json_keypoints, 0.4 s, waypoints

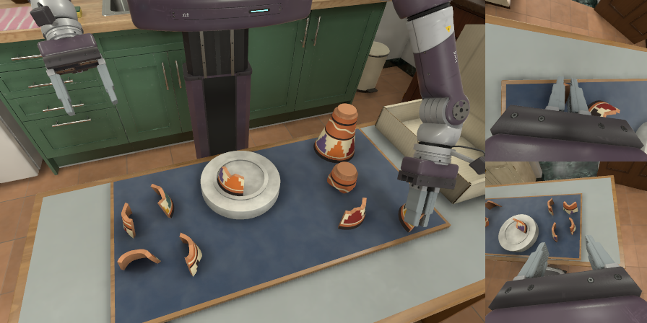R 306 -301 235, 68 22 -70, 30 -95 0, 70. L 584 311 61, 57 -26 -78, -9 -96 25, 12. Camera 824 -108 561, -68 15 -72, 20 98 1
{"right": {"points": [223.7, -327.0, 318.4, 292.2, -258.1, 234.8, 319.6, -344.0, 235.0]}, "left": {"points": [515.8, 342.7, 154.5, 582.5, 296.0, 64.9, 585.5, 326.8, 56.8]}}

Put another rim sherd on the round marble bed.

{"right": {"points": [223.2, -327.2, 318.5, 291.7, -258.3, 234.9, 319.0, -344.2, 235.1]}, "left": {"points": [499.7, 316.6, 208.5, 546.1, 252.6, 117.6, 555.2, 270.0, 112.3]}}
